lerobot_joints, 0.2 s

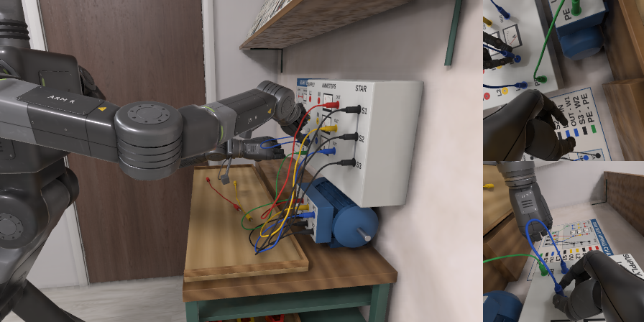R joints 76 16 -68 63 87 -36 -64, 677 34 244, 67 19 -72, 0 96 26, 2, tips 16 35 124, 16 57 126, 7 45 63, -10 43 56, -22 42 51. L joints 27 15 -27 91 -29 -39 -18, 648 209 150, 74 60 -30, -67 71 -22, 10, tips 15 -29 125, 16 -64 126, 6 -43 74, -10 -40 66, -21 -39 59. Torso joints 367. Base. Camera 415 -754 418, 11 96 -28, 99 -11 -1
{"right_j1.pos": 75.8, "right_j2.pos": 16.1, "right_j3.pos": -67.7, "right_j4.pos": 63.2, "right_j5.pos": 86.8, "right_j6.pos": -35.6, "right_j7.pos": -64.4, "right_grip.pos": 2, "right_thumb_x.pos": 15.8, "right_thumb_y.pos": 34.6, "right_thumb_z.pos": 124.2, "right_index_x.pos": 16.0, "right_index_y.pos": 57.2, "right_index_z.pos": 125.7, "right_middle_x.pos": 6.6, "right_middle_y.pos": 45.0, "right_middle_z.pos": 62.6, "right_ring_x.pos": -10.0, "right_ring_y.pos": 43.1, "right_ring_z.pos": 55.8, "right_little_x.pos": -21.9, "right_little_y.pos": 41.8, "right_little_z.pos": 50.9, "left_j1.pos": 27.0, "left_j2.pos": 15.0, "left_j3.pos": -26.9, "left_j4.pos": 91.2, "left_j5.pos": -29.0, "left_j6.pos": -39.0, "left_j7.pos": -17.9, "left_grip.pos": 10, "left_thumb_x.pos": 15.4, "left_thumb_y.pos": -29.2, "left_thumb_z.pos": 124.8, "left_index_x.pos": 15.6, "left_index_y.pos": -64.4, "left_index_z.pos": 125.7, "left_middle_x.pos": 6.3, "left_middle_y.pos": -43.4, "left_middle_z.pos": 74.5, "left_ring_x.pos": -9.7, "left_ring_y.pos": -40.4, "left_ring_z.pos": 65.9, "left_little_x.pos": -21.0, "left_little_y.pos": -39.2, "left_little_z.pos": 59.4, "t1.pos": 367.3, "forward.pos": 0.0, "left.pos": 0.0, "turn_left.pos": 0.0}

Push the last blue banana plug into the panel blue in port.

{"right_j1.pos": 75.6, "right_j2.pos": 15.4, "right_j3.pos": -67.0, "right_j4.pos": 61.8, "right_j5.pos": 87.9, "right_j6.pos": -35.7, "right_j7.pos": -67.1, "right_grip.pos": 0, "right_thumb_x.pos": 17.2, "right_thumb_y.pos": 46.4, "right_thumb_z.pos": 120.3, "right_index_x.pos": 18.0, "right_index_y.pos": 45.2, "right_index_z.pos": 121.5, "right_middle_x.pos": 6.5, "right_middle_y.pos": 44.7, "right_middle_z.pos": 63.2, "right_ring_x.pos": -10.4, "right_ring_y.pos": 42.7, "right_ring_z.pos": 55.8, "right_little_x.pos": -21.4, "right_little_y.pos": 41.6, "right_little_z.pos": 51.1, "left_j1.pos": 27.0, "left_j2.pos": 15.0, "left_j3.pos": -26.9, "left_j4.pos": 91.2, "left_j5.pos": -29.0, "left_j6.pos": -39.0, "left_j7.pos": -17.9, "left_grip.pos": 10, "left_thumb_x.pos": 15.4, "left_thumb_y.pos": -29.2, "left_thumb_z.pos": 124.8, "left_index_x.pos": 15.5, "left_index_y.pos": -64.2, "left_index_z.pos": 125.7, "left_middle_x.pos": 6.3, "left_middle_y.pos": -43.3, "left_middle_z.pos": 74.5, "left_ring_x.pos": -9.7, "left_ring_y.pos": -40.4, "left_ring_z.pos": 65.9, "left_little_x.pos": -21.7, "left_little_y.pos": -39.2, "left_little_z.pos": 59.5, "t1.pos": 367.3, "forward.pos": 0.0, "left.pos": 0.0, "turn_left.pos": 0.0}
